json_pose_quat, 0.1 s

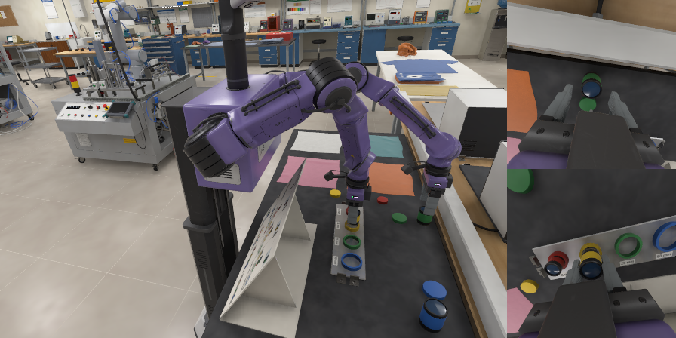R 396 44 859, -1 0 -100, -1 -100 0, 38. L 626 134 877, 0 0 -100, -1 -100 0, 70. Base. Camera 369 -780 1502, -31 81 -50, 95 31 -7
{"right": {"position": [0.396, 0.044, 0.859], "rotation": [0.000, 1.000, -0.005, -0.003], "gripper": 0.038}, "left": {"position": [0.626, 0.134, 0.877], "rotation": [0.000, 1.000, -0.004, -0.001], "gripper": 0.070}, "base": [0.000, 0.000, 0.000]}

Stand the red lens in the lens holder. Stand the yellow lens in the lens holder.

{"right": {"position": [0.395, 0.045, 0.856], "rotation": [0.000, 1.000, -0.005, -0.002], "gripper": 0.033}, "left": {"position": [0.626, 0.134, 0.878], "rotation": [0.000, 1.000, -0.004, 0.000]}}
